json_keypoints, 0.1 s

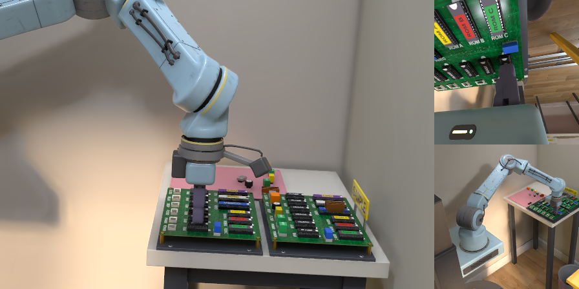R 626 -99 42, 0 1 -100, 1 -100 -1, 0. Camera 630 -1143 416, 2 97 -24, 100 0 6
{"arm": {"points": [625.5, -99.5, 162.5, 625.6, -88.6, 42.5, 625.8, -108.6, 42.4]}}

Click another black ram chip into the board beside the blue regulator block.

{"arm": {"points": [625.5, -99.3, 152.8, 625.5, -88.3, 32.9, 625.7, -108.7, 32.7]}}
